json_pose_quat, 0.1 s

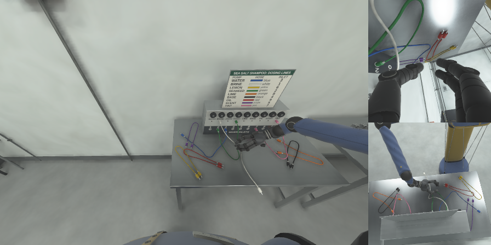R 672 -404 1023, 5 80 -60, -93 26 26, 28, tips 0 -26 177, 15 25 178, -15 25 178. Base. Camera 139 -12 1748, 73 -1 -68, -1 -100 -1
{"arm": {"position": [0.672, -0.404, 1.023], "rotation": [0.271, -0.493, 0.746, 0.355], "gripper": 0.028, "thumb": [0.000, -0.026, 0.177], "index": [0.015, 0.025, 0.178], "middle": [-0.015, 0.025, 0.178]}, "base": [0.000, 0.000, 0.000]}

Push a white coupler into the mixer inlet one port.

{"arm": {"position": [0.668, -0.406, 1.022], "rotation": [0.263, -0.507, 0.738, 0.360], "gripper": 0.029}}
